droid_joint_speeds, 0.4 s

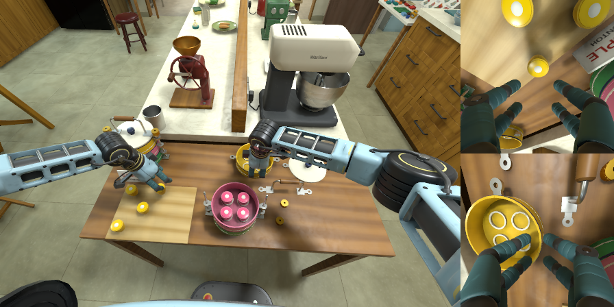R joints 67 20 -91 77 -119 72 62, 528 -61 75, 17 0 -99, -99 0 -17, 15, tips 19 -16 131, 19 16 131, -19 16 131, -19 -16 131. L joints 68 68 -96 107 -106 51 88, 456 269 89, 20 -20 -96, 70 71 -1, 44, tips 19 30 131, 19 -30 131, -19 -30 131, -19 30 131. Torso joints 810. Base. Head 4 53. Camera 128 7 682, 60 4 -80, 6 -100 0

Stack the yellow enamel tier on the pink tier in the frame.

[0.00, 0.00, 0.00, 0.00, 0.00, 0.00, 0.00, 0.86, 0.000, 0.000, 0.000, 0.000, 0.000, 0.000, 0.000, 0.000, 0.000, 0.000, 0.000, 0.000, 0.00, 0.00, 0.00, 0.00, 0.00, 0.01, 0.00, 0.61, 0.000, 0.000, 0.000, 0.000, 0.000, 0.000, 0.000, 0.000, 0.000, 0.000, 0.000, 0.000, 0.000, 0.000, 0.000, 0.000, 0.00, 0.00]
